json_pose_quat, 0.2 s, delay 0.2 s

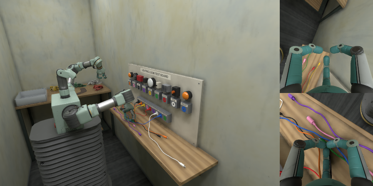R 488 -108 7, 1 -58 -81, -1 81 -58, 7, tips 0 -10 131, 9 4 131, -12 6 131. L 435 485 282, 29 51 -81, 40 71 58, 22, tips 0 19 133, 16 -10 133, -17 -9 133. Base. Camera 4 -1182 640, 44 84 -31, 88 -48 -4
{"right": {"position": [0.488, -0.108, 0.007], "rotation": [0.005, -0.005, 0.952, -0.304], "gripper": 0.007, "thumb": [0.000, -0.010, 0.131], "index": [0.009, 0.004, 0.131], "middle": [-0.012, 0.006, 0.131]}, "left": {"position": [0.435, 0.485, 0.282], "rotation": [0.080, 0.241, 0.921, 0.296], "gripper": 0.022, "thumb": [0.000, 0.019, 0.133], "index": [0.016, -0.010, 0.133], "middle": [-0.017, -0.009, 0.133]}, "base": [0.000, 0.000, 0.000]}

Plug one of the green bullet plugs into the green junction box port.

{"right": {"position": [0.488, -0.111, 0.024], "rotation": [0.003, -0.005, 0.951, -0.308], "gripper": 0.000, "thumb": [0.000, -0.009, 0.130], "index": [0.006, 0.003, 0.130], "middle": [-0.008, 0.005, 0.130]}, "left": {"position": [0.436, 0.484, 0.282], "middle": [-0.017, -0.010, 0.133]}}
